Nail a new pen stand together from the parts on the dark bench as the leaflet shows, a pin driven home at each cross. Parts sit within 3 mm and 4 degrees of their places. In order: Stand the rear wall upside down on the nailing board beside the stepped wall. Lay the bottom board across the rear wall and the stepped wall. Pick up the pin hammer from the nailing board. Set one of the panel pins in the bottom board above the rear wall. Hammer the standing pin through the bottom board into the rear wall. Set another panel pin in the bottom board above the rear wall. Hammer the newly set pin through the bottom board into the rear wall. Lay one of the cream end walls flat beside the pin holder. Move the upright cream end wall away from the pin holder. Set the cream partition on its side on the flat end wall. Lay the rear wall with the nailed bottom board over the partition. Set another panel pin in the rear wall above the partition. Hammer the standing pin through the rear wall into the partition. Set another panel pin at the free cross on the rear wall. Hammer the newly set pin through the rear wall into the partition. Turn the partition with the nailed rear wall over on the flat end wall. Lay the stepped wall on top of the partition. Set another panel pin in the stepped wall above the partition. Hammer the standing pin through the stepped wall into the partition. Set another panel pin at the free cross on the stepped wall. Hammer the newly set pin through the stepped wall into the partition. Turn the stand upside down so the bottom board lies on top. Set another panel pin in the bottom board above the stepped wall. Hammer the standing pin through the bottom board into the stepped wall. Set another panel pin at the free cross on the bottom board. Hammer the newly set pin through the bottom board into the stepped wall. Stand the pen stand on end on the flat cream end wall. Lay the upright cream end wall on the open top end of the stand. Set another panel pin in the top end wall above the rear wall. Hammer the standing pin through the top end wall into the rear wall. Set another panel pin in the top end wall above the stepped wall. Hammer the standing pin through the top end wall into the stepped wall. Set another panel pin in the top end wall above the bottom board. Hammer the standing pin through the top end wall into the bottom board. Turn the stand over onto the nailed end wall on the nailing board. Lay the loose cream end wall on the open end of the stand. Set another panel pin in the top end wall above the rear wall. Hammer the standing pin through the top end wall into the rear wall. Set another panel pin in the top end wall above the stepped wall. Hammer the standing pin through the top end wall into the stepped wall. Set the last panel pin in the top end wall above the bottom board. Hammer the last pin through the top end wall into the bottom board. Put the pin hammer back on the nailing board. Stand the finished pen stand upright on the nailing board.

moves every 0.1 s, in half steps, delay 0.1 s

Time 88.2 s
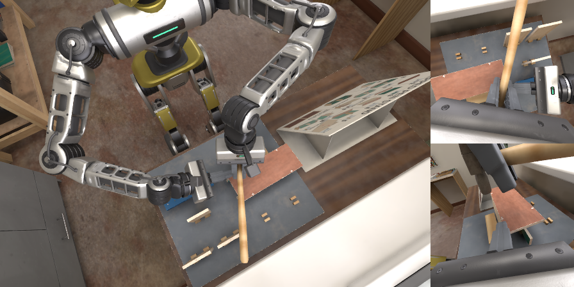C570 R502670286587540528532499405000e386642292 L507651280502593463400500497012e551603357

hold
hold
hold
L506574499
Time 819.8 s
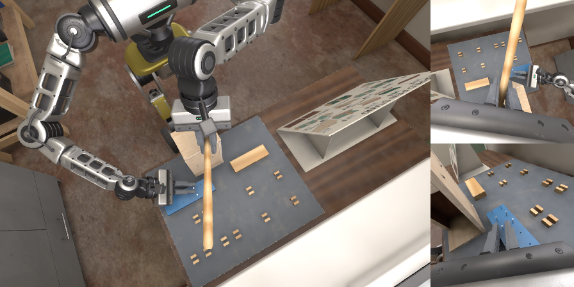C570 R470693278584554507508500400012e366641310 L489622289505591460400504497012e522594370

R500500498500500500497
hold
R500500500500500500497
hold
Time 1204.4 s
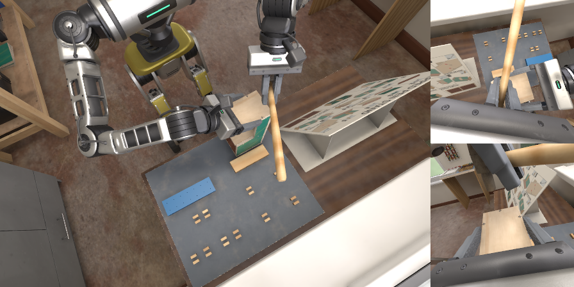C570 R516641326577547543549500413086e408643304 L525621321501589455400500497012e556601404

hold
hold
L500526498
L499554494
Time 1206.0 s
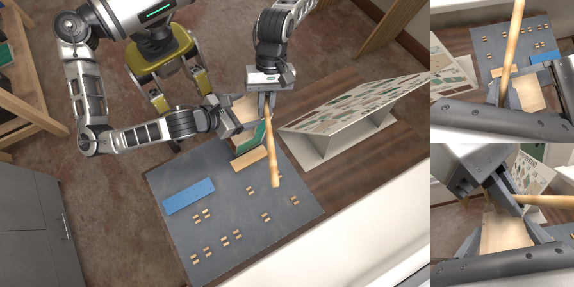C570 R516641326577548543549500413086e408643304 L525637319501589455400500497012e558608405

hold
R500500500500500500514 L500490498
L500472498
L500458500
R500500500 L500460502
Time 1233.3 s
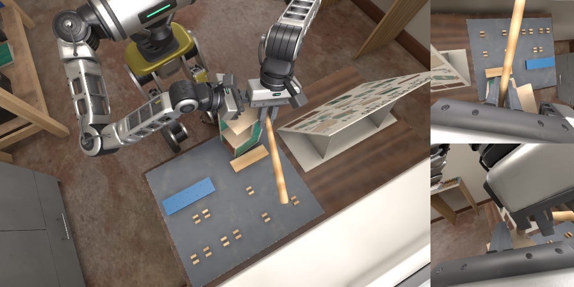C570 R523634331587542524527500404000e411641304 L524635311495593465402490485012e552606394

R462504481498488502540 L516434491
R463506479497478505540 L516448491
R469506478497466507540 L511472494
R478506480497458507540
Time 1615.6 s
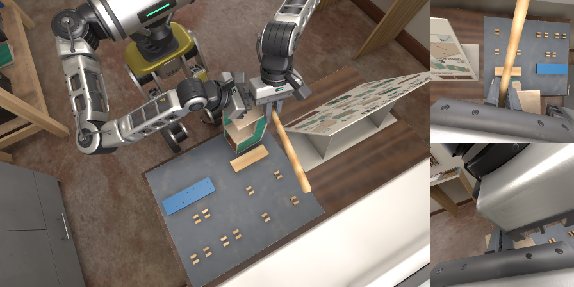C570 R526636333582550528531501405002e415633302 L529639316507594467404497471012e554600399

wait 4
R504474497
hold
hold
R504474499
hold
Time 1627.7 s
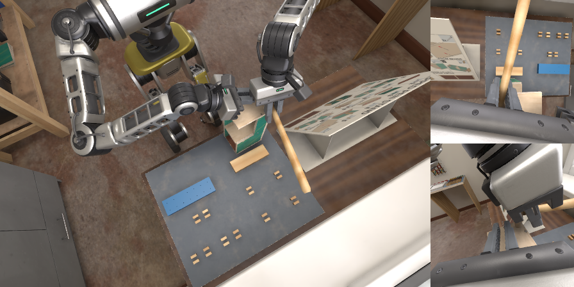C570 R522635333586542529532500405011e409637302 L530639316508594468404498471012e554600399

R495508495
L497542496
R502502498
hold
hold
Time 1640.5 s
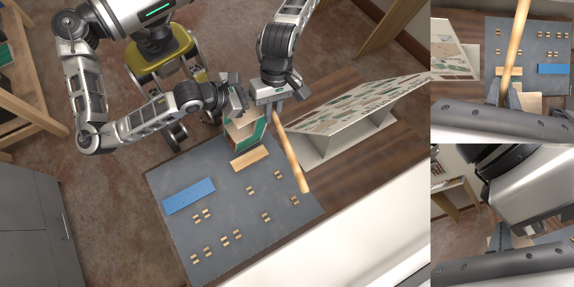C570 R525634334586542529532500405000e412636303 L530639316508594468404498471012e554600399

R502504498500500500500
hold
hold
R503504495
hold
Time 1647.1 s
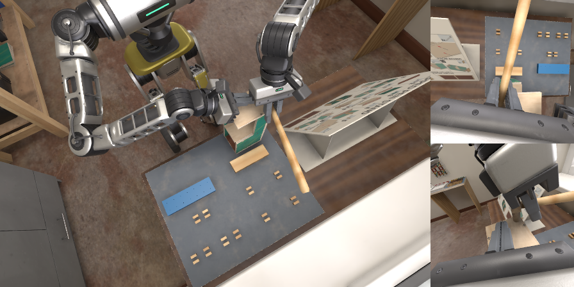C570 R520637332587539529532499405000e405640303 L530639316507594468404498471012e554600399

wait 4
R501528496500500508500
R501532496500500510500
R501536496498500511500
R501540494498500513500 L504542499
hold
hold
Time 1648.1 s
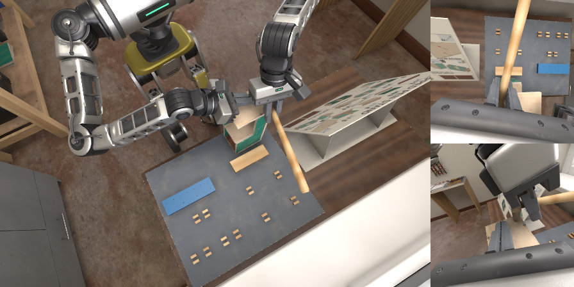C570 R520638332587540529532499405001e405640303 L530639316508594468404498471012e554600399

R503534495 L502542498
hold
R503534495
hold
R503532495
R503524495500500508500
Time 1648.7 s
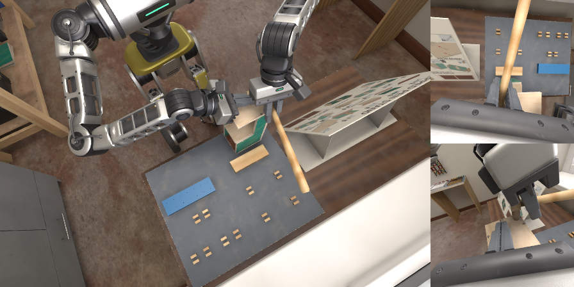C570 R519638332587540529532499405000e405640303 L530639316508594468404498471012e554600399

R504514497
R505506497
R510498498501500506500
R517496503500500502500
R526498505
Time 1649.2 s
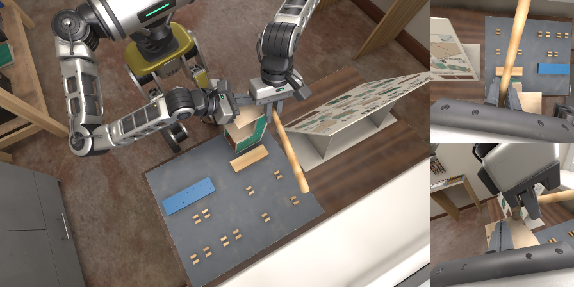C570 R520638332586542529532500405000e406639302 L530639316507594468404498471012e554600399

R526504505
R523506503
hold
R507504496
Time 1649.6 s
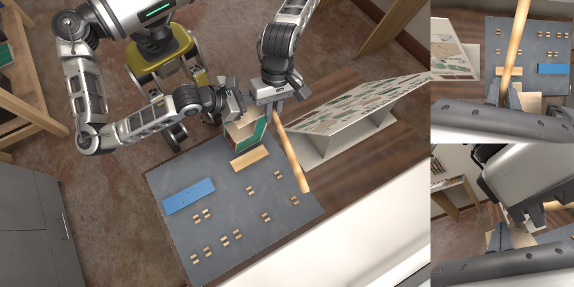C570 R524637334586542529532500405000e411638303 L530639316507594468404498471012e554600399

hold
R504502497
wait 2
R502504498
R502506498
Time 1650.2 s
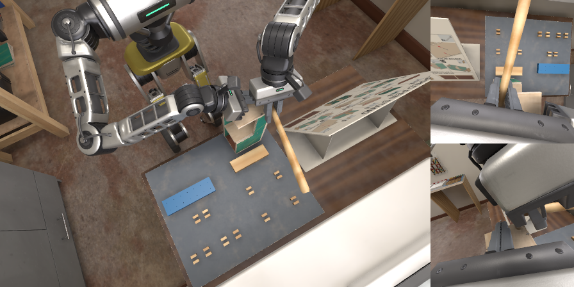C570 R525637334586542529532500405000e412638303 L530639316507594468404498471012e554600399

R501508496
R503510495
R504512497
R504514497
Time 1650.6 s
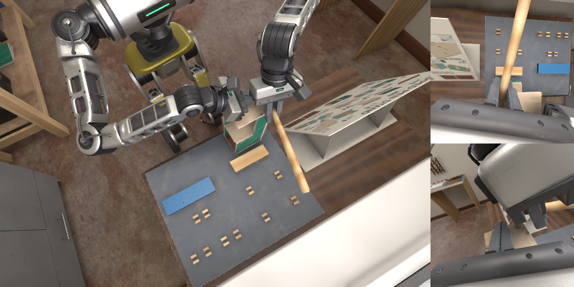C570 R525638334586542529532500405000e411639303 L530639316507594468404498471012e554600399

hold
hold
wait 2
L502534498
R502514498 L502526498
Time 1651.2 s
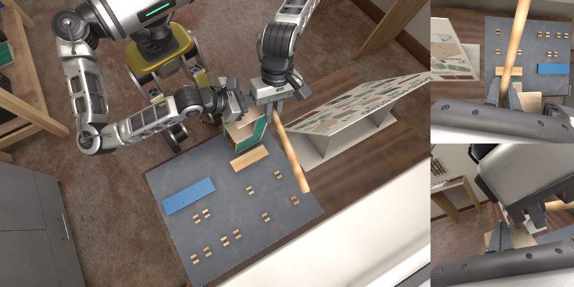C570 R525638334587541529532500405000e411639303 L530639316507594468404497471012e554600399

L502518498
L500508498
R500514500 L500498498
L500486498498500500500
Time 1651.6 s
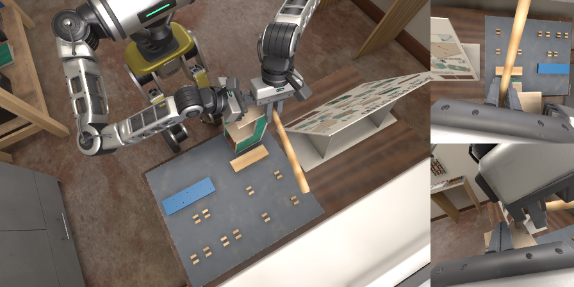C570 R525638334587541529532500405000e411639303 L530639316507595468404497471012e554600399

L500464498
R500516500 L501446504500504500500
L493444518500516498500
L488452531499530496500
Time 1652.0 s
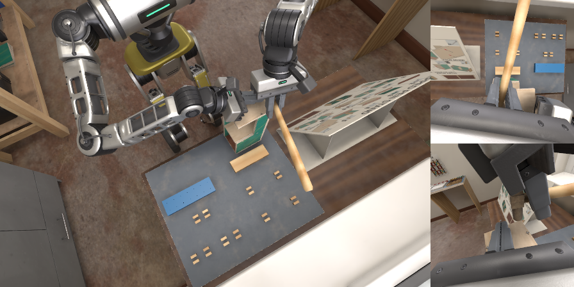C570 R525638334587540529532500405000e411639303 L530631317506594468404497474012e553597399

L485464538501534496500
L486474531502530498500
L491488518502518500500
hold
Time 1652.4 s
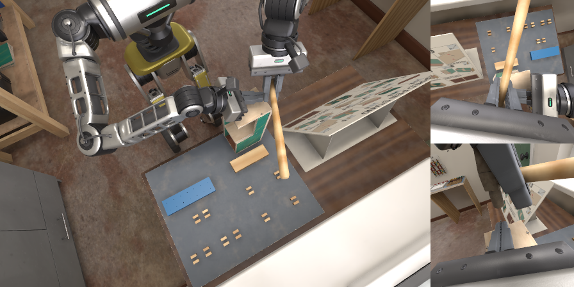C570 R525638334587540529532500405000e411639303 L526624324501594467400500496012e555594404

hold
L500500498500500500500
hold
hold
hold
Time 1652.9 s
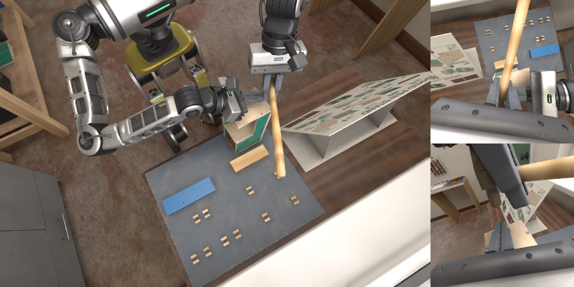C570 R525638334587540529532500405000e411639303 L526623324501594467400500497012e555594404

hold
L502502500
hold
L504502499
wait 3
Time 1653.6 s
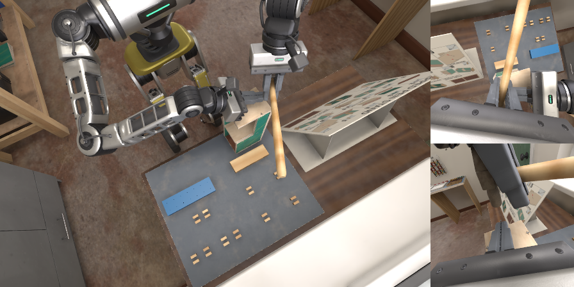C570 R525638334587540529532500405000e411639303 L527624324501594467400500497012e555595404

L494496501
L490492502498498502500
L492492502
L500508500
L506568499
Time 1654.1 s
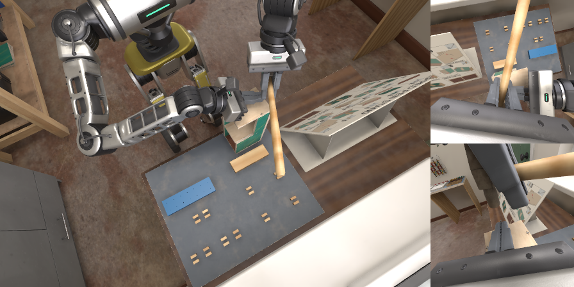C570 R525638334587540529532500405000e411640303 L525623324500594466400499496012e555594404

L510608498
L504528499
L496446503
L501494494e501492506
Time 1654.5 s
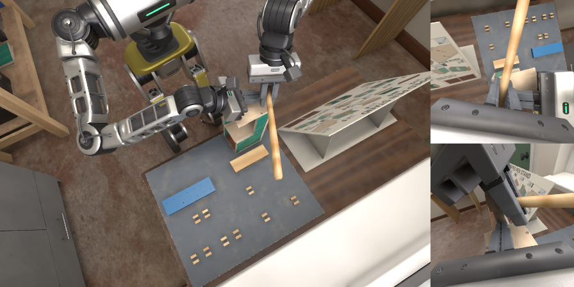C570 R525638334587540529532500405001e411640304 L526632325500595468400498496012e557599405

L506570499
L504524501
L496440501
L495442495
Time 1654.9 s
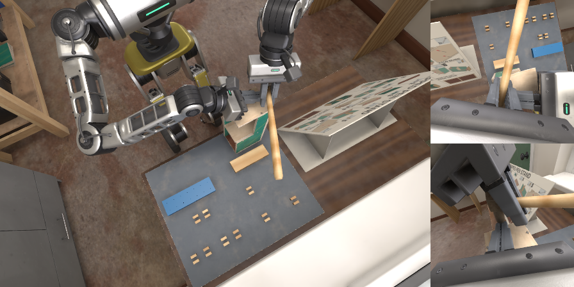C570 R525638334587540529532500405001e411639304 L526633325500595468400498496012e557598405

L498492500
L504536499
L504540499
L502530500
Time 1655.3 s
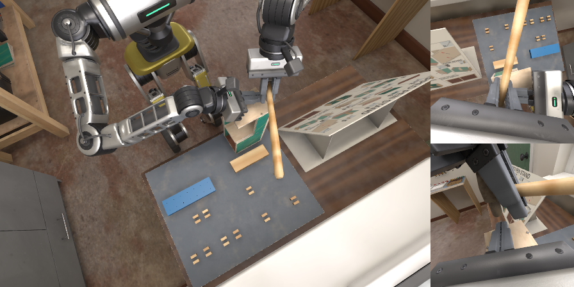C570 R525638334587540529532500405000e411639304 L526629324500594466400499496012e556597405

L500518500
L502510500
hold
hold
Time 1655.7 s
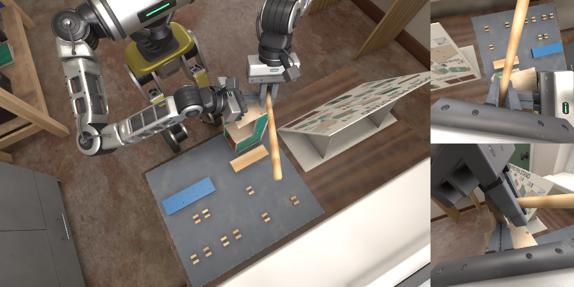C570 R525638334587540529532500405000e411639304 L526633324500594466400499496012e557599406

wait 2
L502484500
L502462502498500500500
L500448502
L500452502498500502500
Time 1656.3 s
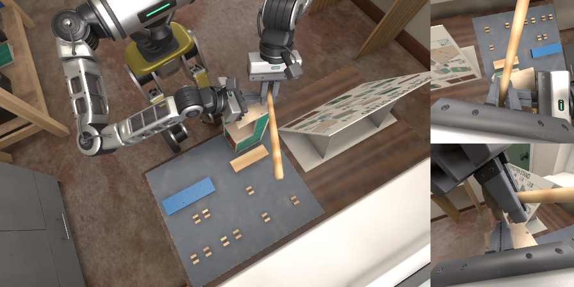C570 R525638334587540529532500405000e411639304 L526629325500594466400498496012e557597406

L502472500
L502490500
hold
hold
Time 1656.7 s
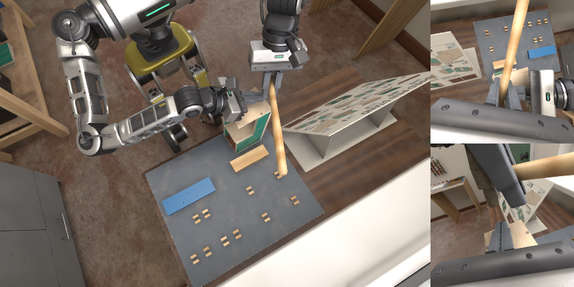C570 R525638334587540529532500405000e411639304 L526623325499594465400497496012e556595406

L499496496
L497494496
L497494496500500498500
L500510498
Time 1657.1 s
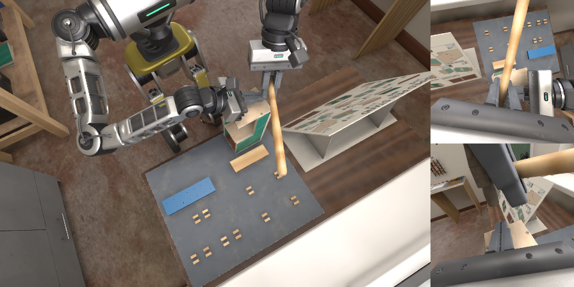C570 R525638334587540529532500405000e411639304 L525622325499594465400498496012e556594405

L505572497
L510614498
L504524499e503506505
L496434503e489460494
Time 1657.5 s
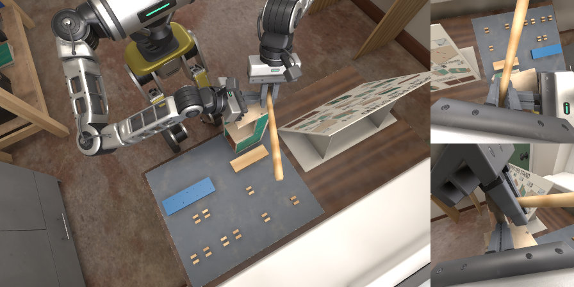C570 R525638334587540529532500405001e411639304 L526633325500594466400498496012e557600406

L501488494
L506578499
L506528501
L496434503
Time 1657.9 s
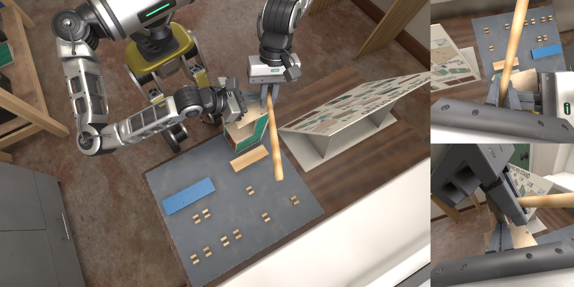C570 R525638334587540529532500405000e411640304 L526633325500594465400498496012e557599406

L499488494496502501500
L504578499
L506528501
R502514500 L496426501
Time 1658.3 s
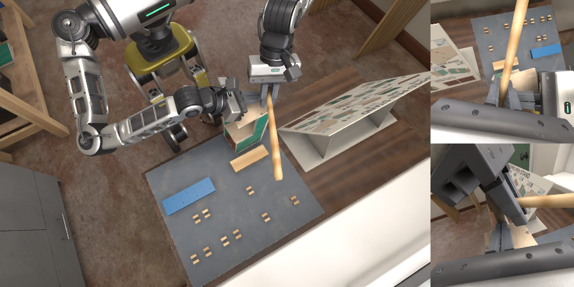C570 R525638334587541529532500405000e411640304 L526633325499594465400497496012e558600407

L493432495
L496494501e498490500
L504542499
L506544499
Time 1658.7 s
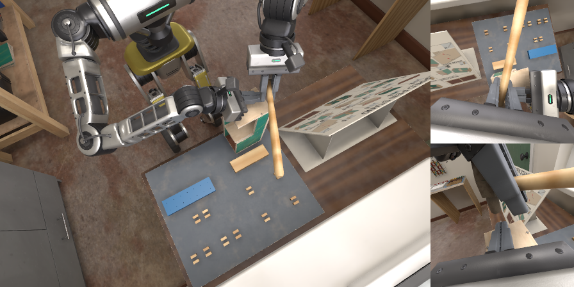C570 R525638334587540529532500405000e411639304 L525627324499594465400498497012e556596405

L502534500
L502522500
L502512500
hold
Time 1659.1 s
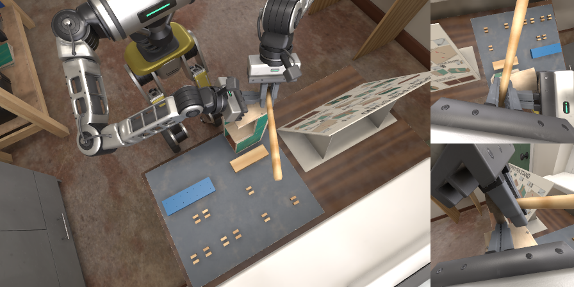C570 R525638334587540529532500405000e411639303 L526633324499594465400498497012e557599406

hold
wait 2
L502480500
L502458500498500500500
L502446500
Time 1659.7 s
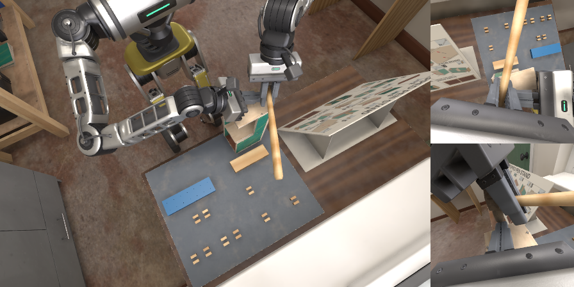C570 R525638334587540529532500405000e411639304 L526630324499594465400498496012e557599406

L502452500498500498500
L500470498
L500490500498500500500
hold
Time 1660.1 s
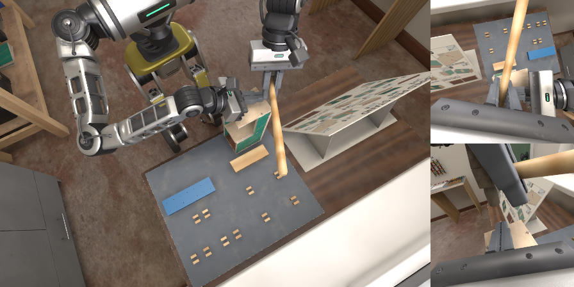C570 R525638334587540529532500405000e411639304 L526622324500593463400498497012e556595406

hold
hold
R500508500
R500502500
hold
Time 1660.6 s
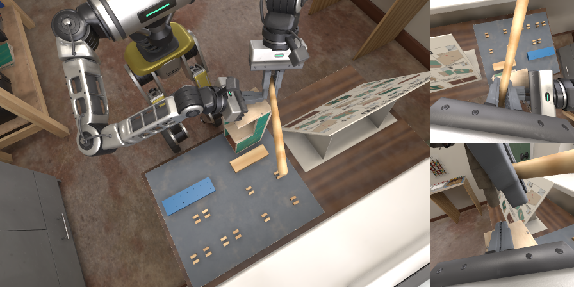C570 R525638334587541529532500405000e411639303 L526623325499593463400498497012e556595406

R500502502500500502513
hold
hold
hold
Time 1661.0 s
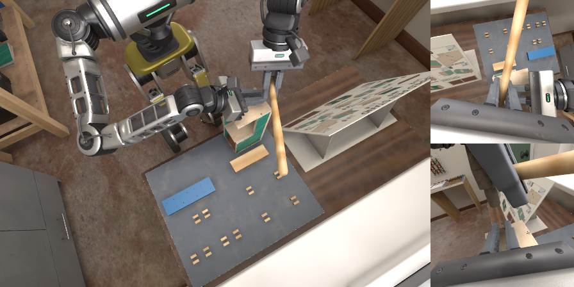C570 R525638334586542529532500405013e411639303 L526623324499593463400498497012e556595406

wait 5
R500500498
R498498498
R487498495
R474496491498498502540
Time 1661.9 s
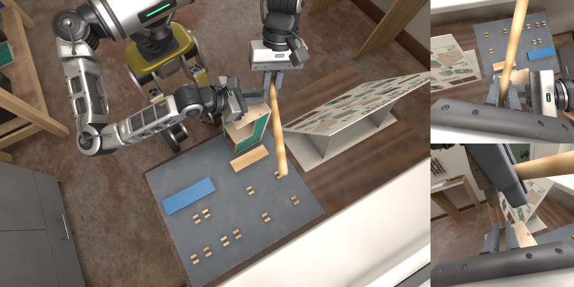C570 R524638334586542529532501405013e411639303 L526623324499593463400498497012e556595406

R466494484497488505540
R465492479497478507540
R469492476498474509540
R476492480497476507540
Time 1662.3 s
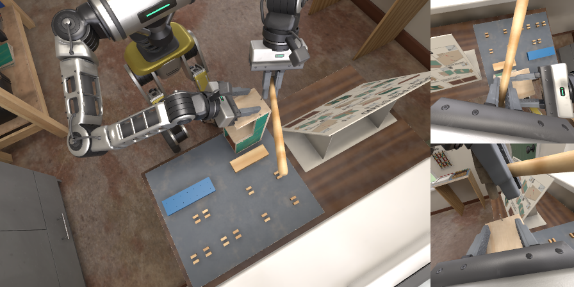C570 R518637330581546537542500409053e406637302 L526623324499593463400498497012e556595406

R486494491497486505540
R495500497498496502540
R500512502500500500523
R503522504
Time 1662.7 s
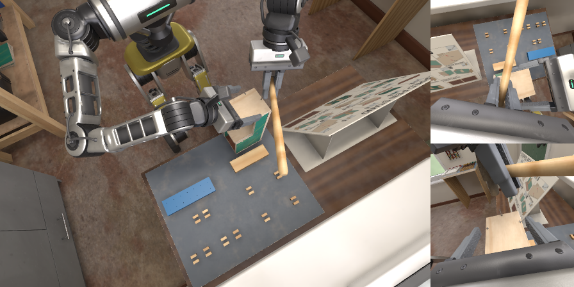C570 R515636328576549543549500413094e406635301 L526623324499593463400498497012e556595406

R505526503
R504524501
R502514502
hold
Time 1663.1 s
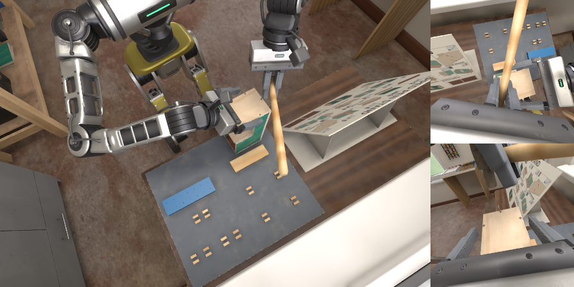C570 R516641328576548543549500413106e406637302 L526623324499593463400498497012e556595406

hold
hold
R500500500500500500485
hold
hold
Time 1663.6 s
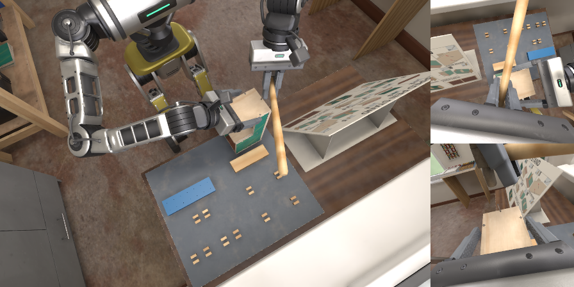C570 R516641329576548543549500413091e406638302 L526623324499593463400498497012e556595406

hold
R500500500500500500488
hold
hold
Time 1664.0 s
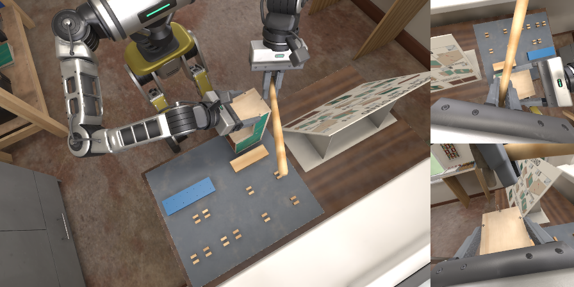C570 R516641328576548543549500413086e406638302 L526623324499593463400498497012e556595406

hold
R498500500500500500493
hold
R500502500 L500498500
R502502502
R505504503
R505504503
R505506503
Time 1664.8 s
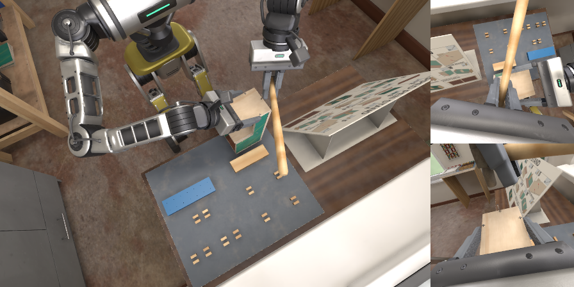C570 R516641329576549543549500413086e406638302 L526623324499593463400498497012e556595406

hold
hold
hold
R503506504 L498504498502500502500
R505506503 L496510499504500501500
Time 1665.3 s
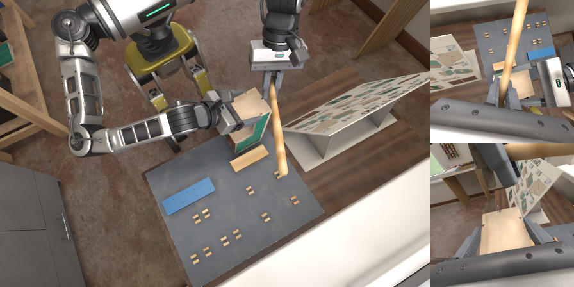C570 R516641329576548543549500413086e406638302 L526623324499593463400498497012e556595406

hold
hold
hold
hold
hold
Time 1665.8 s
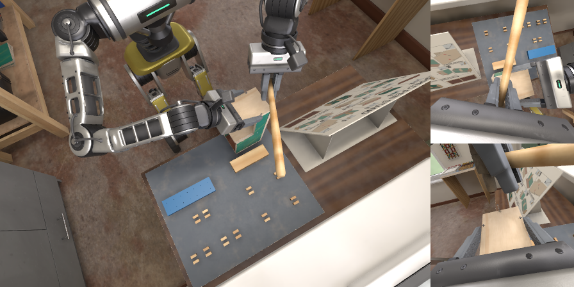C570 R517641329576549543549500413086e407638302 L526624324499594465400497497012e556595405

hold
L502498502
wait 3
L496498499
L492500500500500502500
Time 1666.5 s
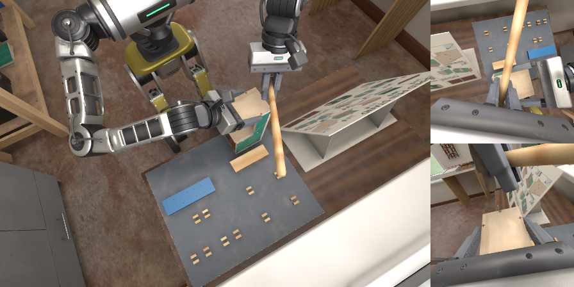C570 R517641329576549543549500413086e407638302 L526624324499594465400497497012e556595406

L494500501
L500510500
L506566499
L510606498
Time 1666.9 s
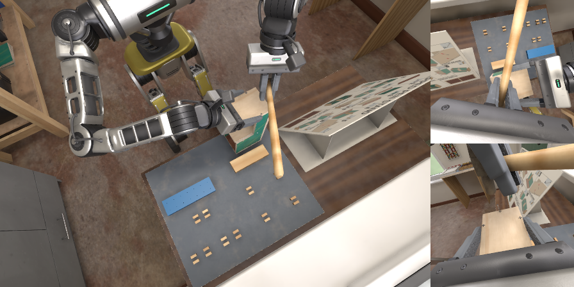C570 R517641329576549543549500413086e407638302 L525626324498593464400496497012e556596405

L502520502
L495440503
L501494494e501494506
L506578499e511532512
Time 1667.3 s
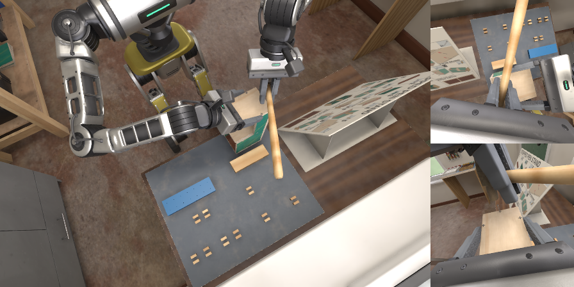C570 R517641329576548543549500413086e407638302 L525627324498593464400496496012e557598406

L502518502e503504505
L495430503
R500508498 L501494494
L506592501
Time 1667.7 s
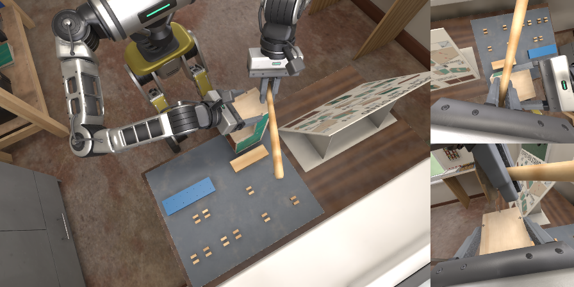C570 R517641329577548543549500413086e407638302 L525626324498593464400496497012e557596406

L504526501
L495424503
L498492492
L506600499
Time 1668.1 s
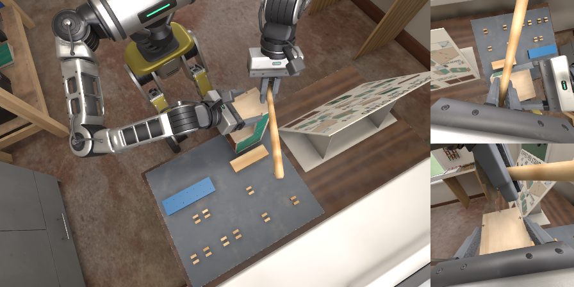C570 R517641329577547543549500413086e407638302 L525625324498593464400496497012e557597406

L506534501e506512507
L495410503e486450493
L491394496
L493444504
